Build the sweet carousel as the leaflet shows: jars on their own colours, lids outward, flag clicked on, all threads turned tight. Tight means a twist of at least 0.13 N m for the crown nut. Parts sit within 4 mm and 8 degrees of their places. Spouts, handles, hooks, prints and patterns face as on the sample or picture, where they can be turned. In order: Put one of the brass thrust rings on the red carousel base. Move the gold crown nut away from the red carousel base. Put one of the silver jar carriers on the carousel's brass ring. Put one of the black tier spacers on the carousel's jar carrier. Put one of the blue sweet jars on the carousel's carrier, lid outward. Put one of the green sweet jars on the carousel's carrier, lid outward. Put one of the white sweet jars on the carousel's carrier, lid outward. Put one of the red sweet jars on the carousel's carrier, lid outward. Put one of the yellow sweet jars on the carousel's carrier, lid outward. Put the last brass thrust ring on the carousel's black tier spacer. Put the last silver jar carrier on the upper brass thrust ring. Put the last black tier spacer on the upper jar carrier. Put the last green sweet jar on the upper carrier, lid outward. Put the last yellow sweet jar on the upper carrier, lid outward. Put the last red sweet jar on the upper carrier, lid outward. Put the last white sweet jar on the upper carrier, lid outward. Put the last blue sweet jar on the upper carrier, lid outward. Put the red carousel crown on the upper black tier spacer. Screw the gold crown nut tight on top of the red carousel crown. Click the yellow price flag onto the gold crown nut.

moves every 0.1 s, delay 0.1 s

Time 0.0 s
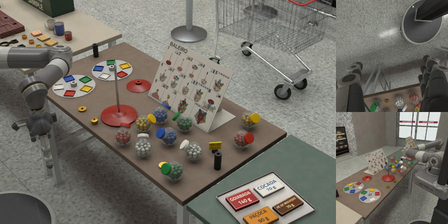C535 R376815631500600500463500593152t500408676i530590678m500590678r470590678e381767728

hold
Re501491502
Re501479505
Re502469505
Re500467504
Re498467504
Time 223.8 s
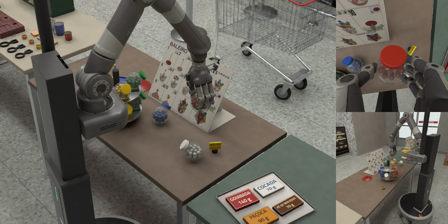C535 R530818721503600498555496416071t500451676i530535678m500546678r470533678e474676688

R463473510500469501500
R464473510500469501500
R464473511500470501500
R463473511500470501500
R464473511500469501500
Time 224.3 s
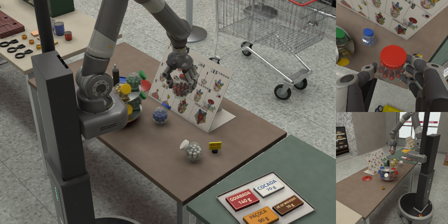C535 R508802727504600500595496468071t500451676i530535678m500546678r470533678e453664678

R464473511500469501500
R464473511500469501500
R463473511500469501500
R464472511501469501500
R464473511500469501500
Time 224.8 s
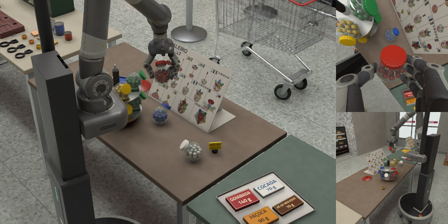C535 R488787733504600503596496529071t500451676i530535678m500546678r470533678e435660669

R464474511500469501500
R464476512500469501500
R464478512500469501500
R464482512500469501500
R464486512500469502500
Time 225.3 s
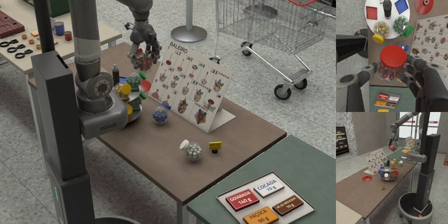C535 R467775739502600504562496579071t500451676i530535678m500546678r470533678e422659662

R464490511500470502500
R464495511501470501500
R464500511501469501500
R465505511500469501500
R465512511500469501500
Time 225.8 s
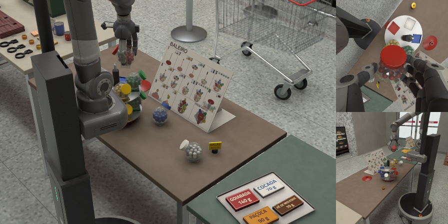C535 R449774745499600504512496599071t500451676i530535678m500546678r470533678e419659660

R464519511500469501500
R464525511500469501500
R464530511500469501500
R464535511500470501500
R469538509501474501500
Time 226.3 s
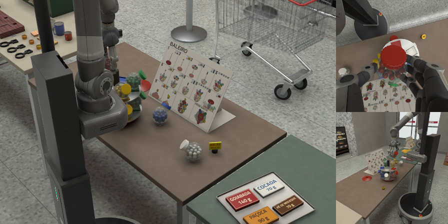C535 R427790752496600501448497585071t500451676i530535678m500546678r470533678e429660673

R477539507501480501500
R487539504501488501500
R495538501
R500531500
R501521499
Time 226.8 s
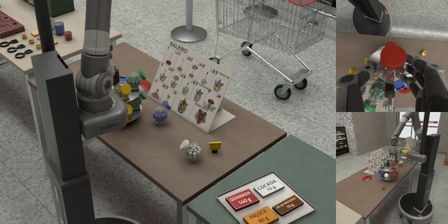C535 R420810754495600500432496573071t500451676i530535678m500546678r470533678e437664690

R501510499e507506509
R501503500
hold
hold
hold
hold
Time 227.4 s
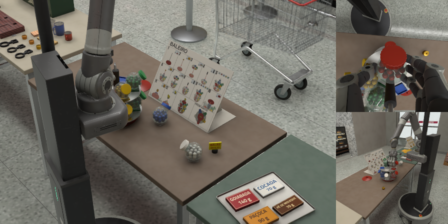C535 R420814754495600501432496573071t500451676i530535678m500546678r470533678e440667695

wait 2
R501502499500500501500
R502505498500500503500
R502507499
R501508499501501502500
R499507499
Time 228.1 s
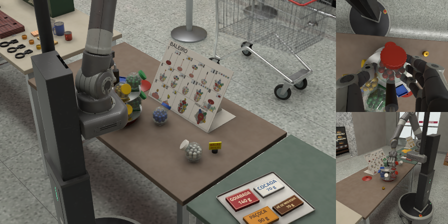C535 R421817754492600501433493574071t500451676i530535678m500546678r470533678e443668698

R500504499500500500500
hold
R500499500
hold
hold
hold
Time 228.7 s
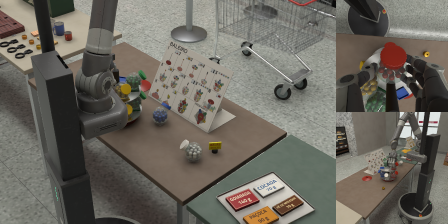C535 R420819753491600502433493574071t500451676i530535678m500546678r470533678e443669699

R500500500t500513499i500493499m500493500r500493499
Rt500499500i500499500m500499500r500499500
Rt500499500i500501500m500501500r500501500
Rt500498500i500503500m500503500r500503500
Rt500498500i500504500m500504500r500504500
Rt500493500i500512500m500508500r500513500
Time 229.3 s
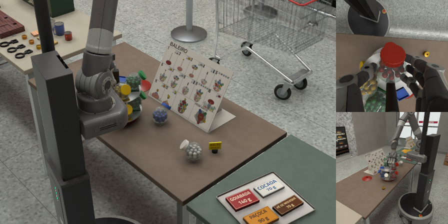C535 R420819753491600502433493574076t500449676i530538678m500548678r470536678e443669699

Rt500489500i500519500m500510500r500521500
Rt500493500i500515500m500506500r500517500
Rt500498500m500502500
hold
Rr500501500
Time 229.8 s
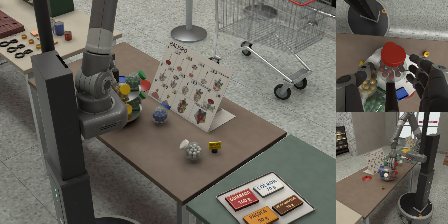C535 R420819753491600502433493574093t500441676i530556679m500557678r470556678e443669699

Rt500501500
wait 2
R500494500
R500487499
R500476499
R502466498
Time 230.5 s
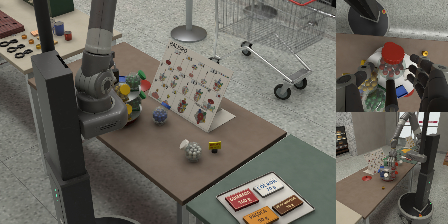C535 R420813753491600502433493574092t500441676i530556678m500557678r470556678e442666693

R509458495499502500500
R517455489499504499500
R525455483499506499500
R532458478498507499500
R538465475497509498500
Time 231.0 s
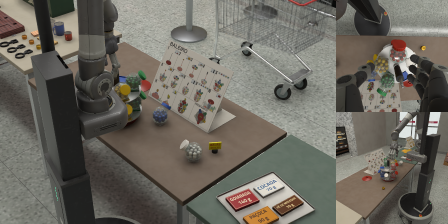C535 R429792748493600502438494578092t500441676i530556678m500557678r470556678e430660673

R543474472497510498500
R547489470497511498500
R549504468497511498500
R548516469497511498500
R546524470497511498500
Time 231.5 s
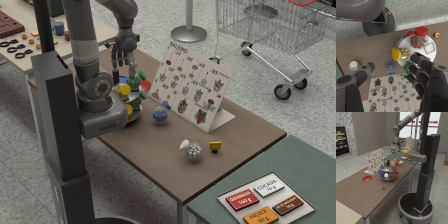C535 R456786730496600499456499590092t500441676i530556678m500557678r470556678e419659661

R544529471497510497500
R543532472497510497500
R542534472497510498500
R542534472497510498500
R542534472498510497500
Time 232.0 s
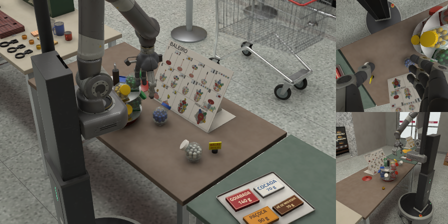C535 R477802716497600495473504596092t500441676i530556678m500557678r470556678e432660668

R542534472498509497500
R542534473497509498500
R542534473497510498500
R542534472498510498500
R541534472498509498500
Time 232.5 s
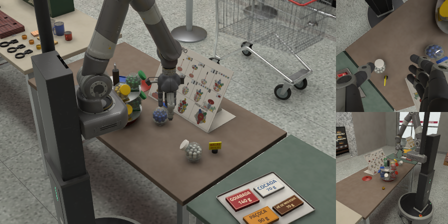C535 R503822700498600491493509599092t500441676i530556678m500557678r470556678e464668676

R541533472497509498500
R541533473497509498500
R535529477498508498500
R528524481498507498500
R520516486498504499500
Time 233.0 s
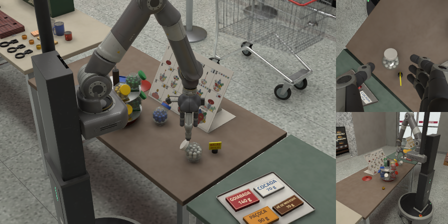C535 R522838686498599487509513599092t500441676i530556678m500557678r470556678e485680679

R512510492499502499500
R505504496
hold
R500500500
hold
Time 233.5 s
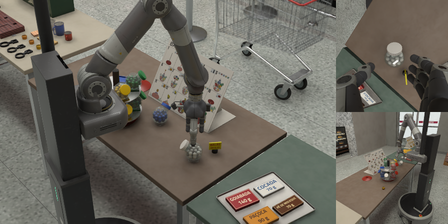C535 R526841684499599487511514598092t500441676i530556678m500557678r470556678e487683679

hold
hold
R500505500500501500500
R500512500
R501523500
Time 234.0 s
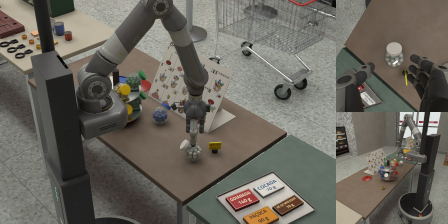C535 R526843684499599486512514598092t500441676i530556678m500557678r470556678e488683679

R501531500500501500500
R500535500
R500533500
R500524500
R499514500
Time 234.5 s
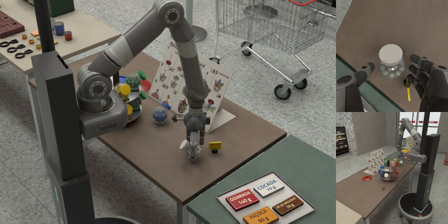C535 R526860684498599486513514598092t500441676i530556678m500557678r470556678e499697686

hold
R500501500
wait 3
Rt500505500i500496500m500496500r500495500
hold
Rt500505500i500496500m500495500r500495500
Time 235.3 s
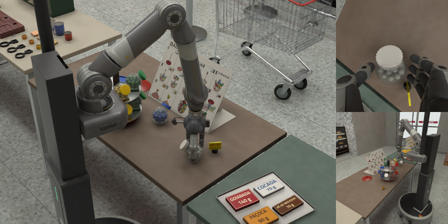C535 R526862684498599486513514598088t500443676i530554678m500555678r470554678e500698687

Rt500505500i500495500m500495500r500495500
Rt500505500m500495500r500495500
Rt500505500i500495500m500495500r500495500
Rt500499500i500495500m500495500r500495500
Rt500499500i500495500m500500499r500495500
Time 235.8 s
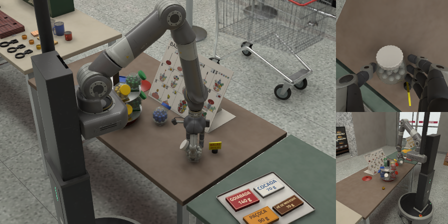C535 R526862684498599486513514598076t500449676i530548678m500549678r470547678e500698687

Ri500495500r500495500
Ri500495500r500495500
Ri500495499r500495500
Ri500494500r500495500
Ri500495500m500500501r500495500
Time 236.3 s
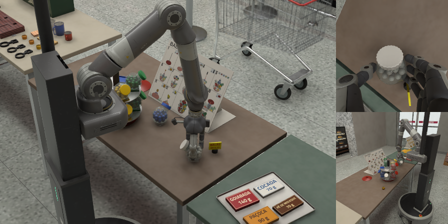C535 R526862684498599486513514598078t500448676i530540678m500549677r470539678e500698687

Ri500495500r500495500
Ri500495500r500495500
Rt500505500i500498500m500497500r500498500
Rt500516498i500494498m500492499r500494498
Rt500525496i500490497m500488498r500490497
R500497500t500526495i500488497m500488498r500488497
R500491500t500526495i500486497m500486498r500486497
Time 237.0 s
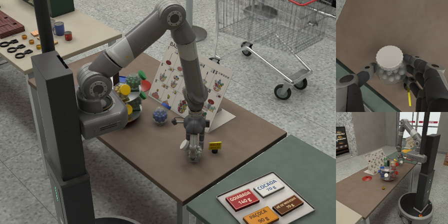C535 R526862684498599487513514598073t500450676i530536678m500547678r470535678e500698687

R496483503
R490473508500501500500
R481466516500502500500
R473463524500503501500
R468463529499503501500
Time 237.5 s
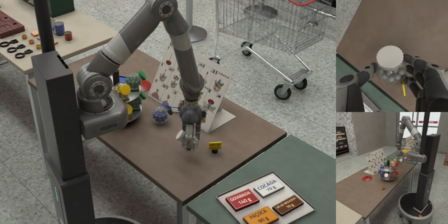C535 R518847691498599487516513598073t500451675i530535678m500547678r470535678e488686686

R466462530499503501500
R465461531500504501500
R465461530500504501500
R465462530500504501500
R466462530500504502500
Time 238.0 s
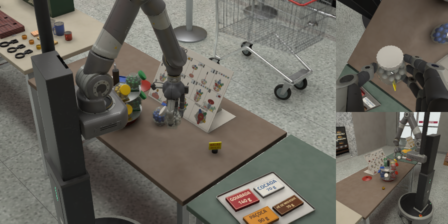C535 R499826708497599486522514597073t500451675i530535678m500547678r470535678e465671686

R466462530500504502500
R466462530500504501500
R465462531500504501500
R465462531500504502500
R466461531500504502500
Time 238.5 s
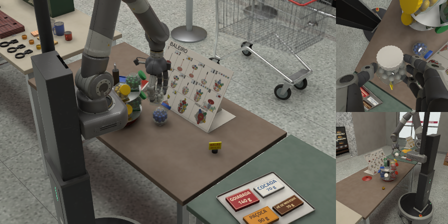C535 R481807723495599487528514595072t500451675i530535678m500547678r470535678e449664681

R466461531500503501500
R466462530500503501500
R466461531500504502500
R465462531500504502500
R465464532500504501500
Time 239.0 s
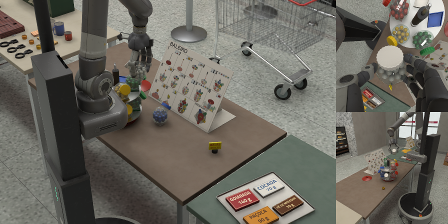C535 R460784741492599487535515592072t500451675i530535678m500547678r470535678e434660674

R463467534500504501500
R461472535500504502500
R460480535500504502500
R460489535500504501500
R465498530500504501500
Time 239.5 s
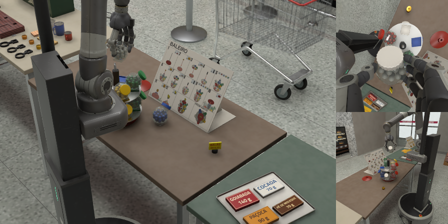C535 R440772758490599487541516590072t500451675i530535678m500547678r470535678e434661678

R474505523501503501500
R483508515501502501500
R489507509
R490509509501501501500
R486514513501502501500
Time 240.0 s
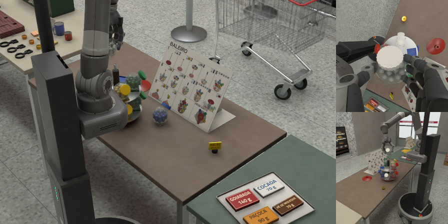C535 R429775769489599487545516588072t500451675i530535678m500547678r470535678e436663688

R481523517
R478535520500502500500
R481545517501502500500
R489552509501501501500
R496551502501501501500
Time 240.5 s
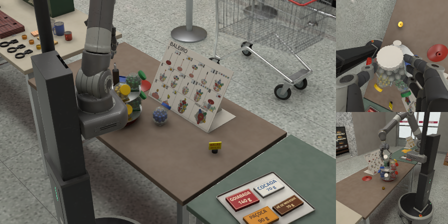C535 R418797778488598487548517586072t500451675i530535678m500547678r470535678e440672707

R500544500
R500533499
R500520499
R501510499
hold
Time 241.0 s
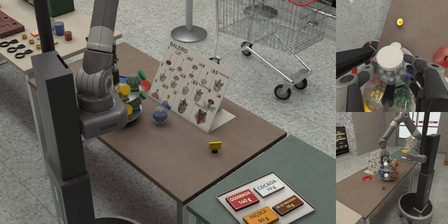C535 R418814778487598488549517586072t500451675i530535678m500547678r470535678e442678716

hold
hold
hold
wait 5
R500502499502501499500
R499505498504502498500
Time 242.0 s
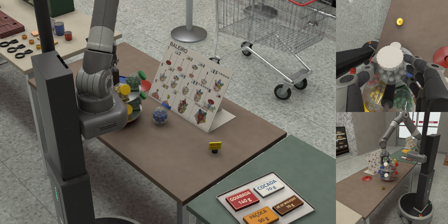C535 R418814778488599489549516586072t500451675i530535678m500547678r470535678e443678716

R498507499504502498500
R499508499503502499500
R500507500
R501505500
hold
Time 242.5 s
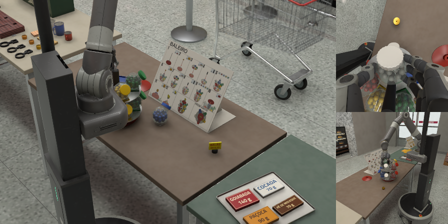C535 R418819778490599494552510585072t500451675i530535678m500547678r470535678e441678716

hold
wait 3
R500500500
R500501500
R500501500
hold
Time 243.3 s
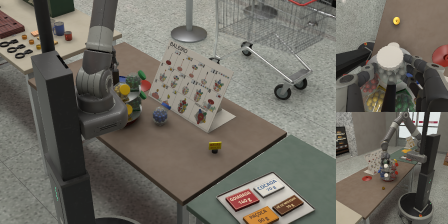C535 R418820778490599494552510585072t500451675i530535678m500547678r470535678e441678717

hold
hold
R500500499t500513499i500493499m500493500r500493499
Rt500501500i500499500m500499500r500499500
Rt500498500i500501500m500501500r500501500
Rt500497500i500503500m500503500r500503500
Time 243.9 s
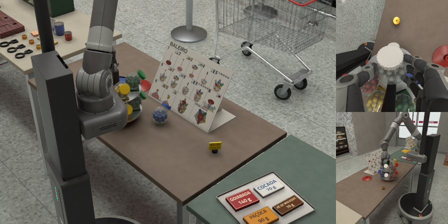C535 R418820778490599494552510585074t500450676i530536678m500548678r470536678e441678717

Rt500497500i500504500m500504500r500504500
Rt500493500i500512500m500508500r500513500
Rt500491500i500520499m500509500r500519500
Rt500495500i500515500m500505500r500515500
Rt500499500m500501500
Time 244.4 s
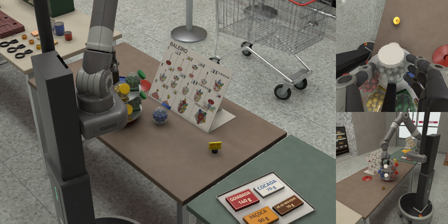C535 R418820778490599494552510585089t500443676i530549678m500555678r470548678e441678717

hold
hold
hold
R500495500t500502500i500499500r500499500
R500488500t500507500i500497500m500497500r500497500
R500476500t500503500i500499500m500499500r500499500
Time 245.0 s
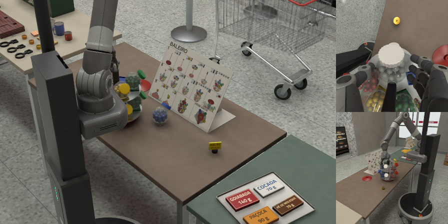C535 R418818778489599494552510585091t500442676i530556678m500557678r470556678e441677715

R500467499t500507500i500496500m500496500r500496500
R500462499t500498500i500499500m500499500r500500499
R500461500r500501500
R500469501i500501500
R500479500r500501500
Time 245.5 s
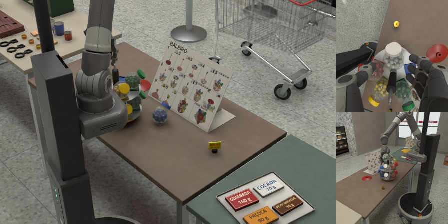C535 R418802778490599495552510585085t500445676i530553678m500554678r470554678e439671705

R503484499499499500500
R507484498500497500500
R519484494502492501500
R531483491503487502500
R535487490502486503500
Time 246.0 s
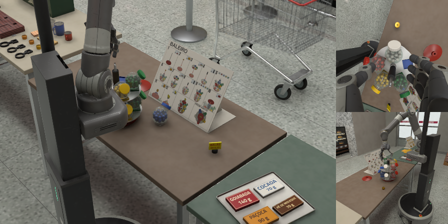C535 R422791776489599495546509588087t500444676i530554678m500554678r470554678e438667698

R532493490502487503500
R523497493502490502500
R516498495501493501500
R517499495501493502500
R524500494501491502500
